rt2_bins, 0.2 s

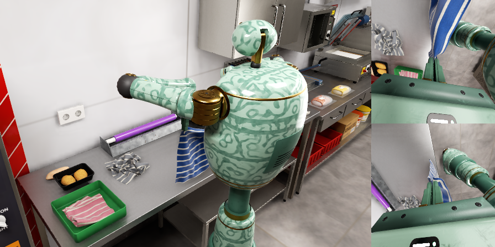R 308 -199 383, 4 0 -100, -100 -2 -4, 2. L 307 75 385, 3 -1 -100, -100 -2 -3, 2. Base. Camera -638 923 1105, 65 -59 -48, -66 -75 3

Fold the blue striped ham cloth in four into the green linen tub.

0 121 125 128 129 138 128 255 120 128 128 128 136 128 255 128 128 128
